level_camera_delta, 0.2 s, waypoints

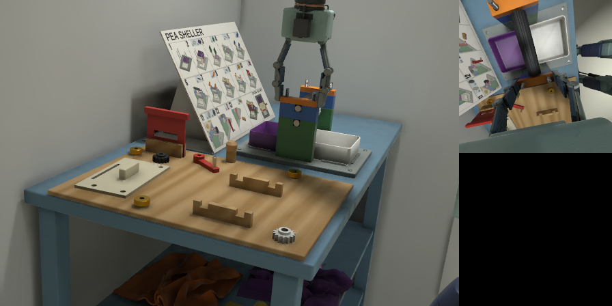R 170 245 1198, 0 100 0, 92 0 -40, 83. Base. Camera 1262, 2 31 95, 100 -6 0

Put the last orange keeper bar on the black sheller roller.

R500500500500500500511 B500500500
